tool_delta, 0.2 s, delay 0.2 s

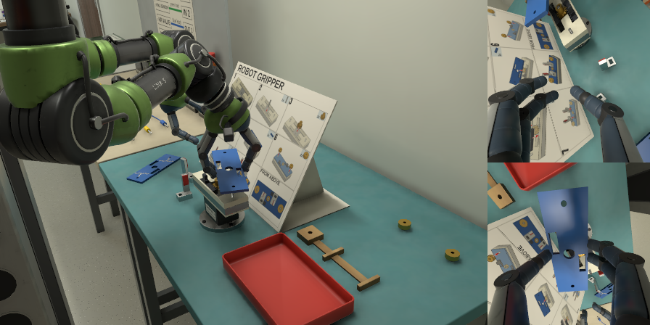R -63 439 863, -5 100 8, -99 -4 -16, 51, tips 0 -34 145, 12 34 147, -12 34 146. L -149 452 1068, 44 77 -45, -87 50 0, 25, tips 0 11 146, 12 -40 147, -12 -23 147. Base. Camera 584, -3 45 89, 100 7 0

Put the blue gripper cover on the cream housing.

R474525520503510461485t500517496i500486497m500486497 L500500500500500500499t500500500i500500500m500501501 B500500500
